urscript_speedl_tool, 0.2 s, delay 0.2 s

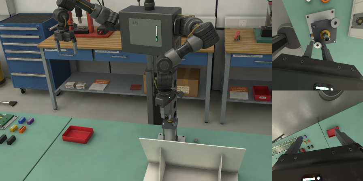R -439 590 1656, 0 100 0, 90 0 -43, 110. L 101 848 1321, 0 100 0, -61 0 -80, 29. Camera 1018, -3 47 88, 100 6 0

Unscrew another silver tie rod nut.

speedl(in_tool([0.000, 0.000, 0.000, 0.00, 0.00, 0.00]), a=5) # right
rq_move(0) # right
speedl(in_tool([0.000, 0.000, 0.000, 0.00, 0.00, -0.26]), a=5) # left
rq_move(255) # left
